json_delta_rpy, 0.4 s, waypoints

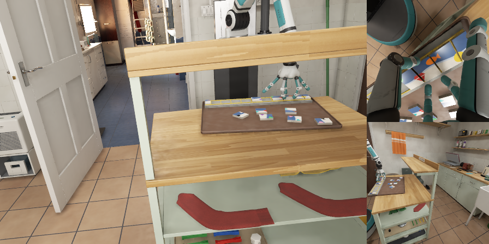R 454 200 43, 0 0 -100, 100 -3 0, 64, tips 0 -40 146, 110 -36 132, 23 33 146, -23 33 146, -110 -36 132. Base. Camera 1837 -216 496, -92 -8 -38, -5 99 -9

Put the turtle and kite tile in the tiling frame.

{"arm": {"position": {"x": -0.2, "y": -0.2, "z": 13.5}, "grip": 0.46, "thumb": {"thumb_x": 0.0, "thumb_y": -3.9, "thumb_z": 0.5}, "index": {"index_x": 3.1, "index_y": -0.9, "index_z": -3.1}, "middle": {"middle_x": 3.0, "middle_y": 3.0, "middle_z": 0.0}, "ring": {"ring_x": -3.0, "ring_y": 3.0, "ring_z": 0.0}, "little": {"little_x": -2.9, "little_y": -0.9, "little_z": -2.9}}, "base": {"forward": -0.1, "left": 0.0, "turn_left": 0.0}}
